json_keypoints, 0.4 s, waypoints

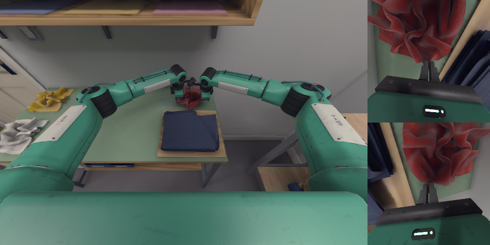R 739 -122 880, 29 1 -96, 96 4 29, 5. L 739 35 879, 18 3 -98, -97 -15 -18, 4. Base. Head 0 52. Camera 132 -1 1422, 61 0 -79, 0 -100 0
{"right": {"points": [705.2, -123.1, 995.1, 727.6, -122.3, 876.5, 751.3, -121.2, 883.6]}, "left": {"points": [718.2, 31.9, 996.7, 727.7, 33.1, 876.4, 750.9, 36.8, 880.7]}, "base": [0.0, 0.0, 0.000], "head": [0.000, 0.908]}

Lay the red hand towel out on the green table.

{"right": {"points": [662.7, -124.9, 1079.7, 728.2, -124.0, 978.3, 748.3, -123.6, 994.6]}, "left": {"points": [666.3, 64.7, 1081.4, 729.6, 68.0, 979.1, 745.7, 69.2, 991.0]}, "base": [-0.3, 0.0, 0.000]}
